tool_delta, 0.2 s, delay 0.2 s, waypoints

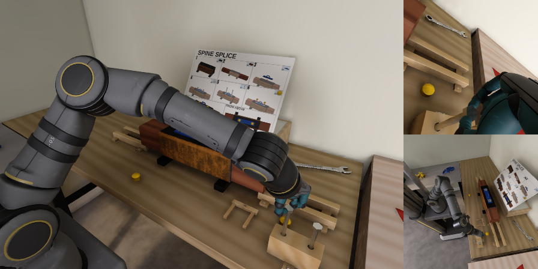R 185 397 362, 0 100 0, 90 0 44, 5, tips 15 26 90, 15 50 91, 5 37 54. Base. Camera 1348, -1 48 88, 100 2 0

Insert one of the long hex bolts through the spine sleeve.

R500500425500500500495t501506497i501493497m500500499 B500500500
